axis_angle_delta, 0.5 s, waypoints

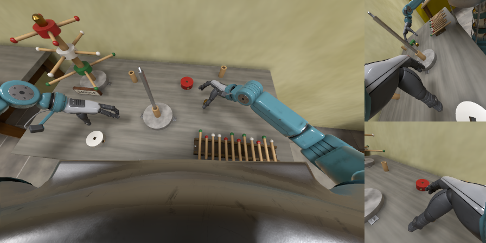R 488 -101 99, -5 57 -82, 100 8 0, 96, tips 15 -10 124, 21 104 125, 4 104 126. L 346 341 131, 0 0 -100, -33 94 0, 96, tips 15 12 123, 21 -106 124, 4 -106 125. Base. Head 0 65. Camera 122 0 598, 42 0 -91, 1 -100 0

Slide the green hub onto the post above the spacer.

right position: 3.4 -17.5 -2.8; rotation: 0.01 0.00 -1.00 34.4; thumb: 0.0 0.0 0.0; index: 0.0 0.0 0.0; middle: 0.0 0.0 0.0
left position: 0.0 0.0 0.0
